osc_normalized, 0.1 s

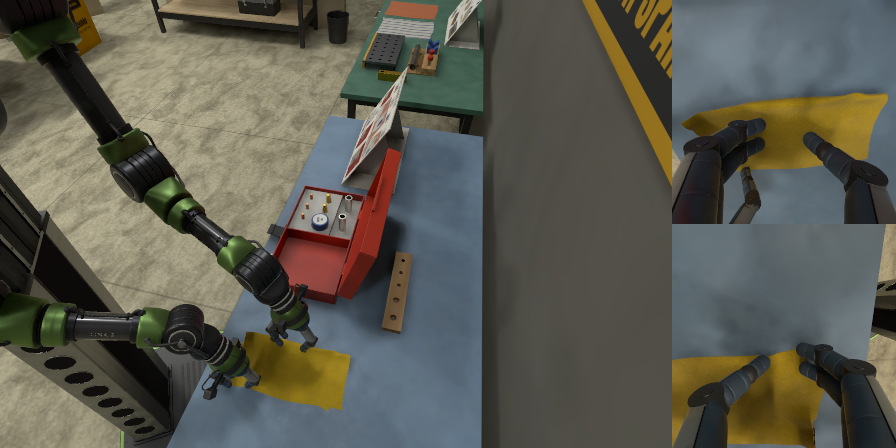R 276 -282 17, 0 0 -100, -85 53 0, 29, tips 0 -24 146, 12 22 146, -12 23 146. L 419 -248 62, -5 -8 -100, 75 -67 2, 40, tips 0 29 145, 12 -28 147, -12 -28 147. Base. Camera 393 -686 947, 20 65 -74, 95 -30 0

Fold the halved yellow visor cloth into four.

[0.000, 0.000, 0.000, 0.000, 0.000, 0.000, 0.67, 0.000, 0.007, 0.000, 0.000, -0.009, -0.001, 0.000, -0.007, 0.000, 0.000, 0.000, 0.000, 0.000, 0.000, 0.000, 0.36, 0.000, 0.000, 0.000, 0.000, 0.000, 0.000, 0.000, 0.000, 0.000, 0.000, 0.000, 0.000]
